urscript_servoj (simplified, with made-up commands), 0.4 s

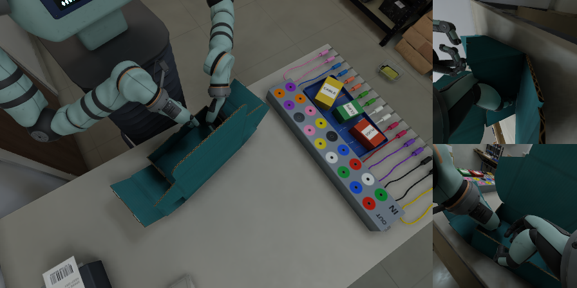R joints 20 13 -48 119 32 -99 94, 359 31 78, -2 35 -93, 100 6 0, 11, tips 14 23 90, 14 57 92, 5 37 62. L joints 13 29 -37 110 39 -53 -42, 441 95 23, 71 10 -70, -7 100 7, 0, tips 13 -34 104, 17 -44 104, 5 -43 106. Torso joints 344. Base. Camera 638 -114 697, -26 22 -94, 66 75 0
right: servoj([0.3526, 0.2311, -0.8380, 2.0766, 0.5667, -1.7335, 1.6366])
right: rq_move(220)
right: set_thumb([0.014, 0.023, 0.090])
right: set_index([0.014, 0.057, 0.092])
right: set_middle([0.005, 0.037, 0.062])
left: servoj([0.2305, 0.5106, -0.6387, 1.9155, 0.6788, -0.9327, -0.7344])
left: rq_move(255)
left: set_thumb([0.013, -0.034, 0.104])
left: set_index([0.017, -0.044, 0.104])
left: set_middle([0.005, -0.043, 0.106])
set_torso([0.344])
set_base([0.000, 0.000, 0.0000])

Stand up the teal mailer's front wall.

right: servoj([0.3760, 0.2765, -0.7766, 2.1909, 0.7365, -1.9426, 1.5609])
right: rq_move(218)
right: set_thumb([0.014, 0.022, 0.091])
right: set_index([0.015, 0.057, 0.092])
right: set_middle([0.005, 0.037, 0.063])
left: servoj([0.1996, 0.5074, -0.6449, 1.8978, 0.6088, -0.8468, -0.7839])
left: set_thumb([0.017, -0.064, 0.087])
left: set_index([0.016, -0.026, 0.095])
left: set_middle([0.004, -0.032, 0.099])
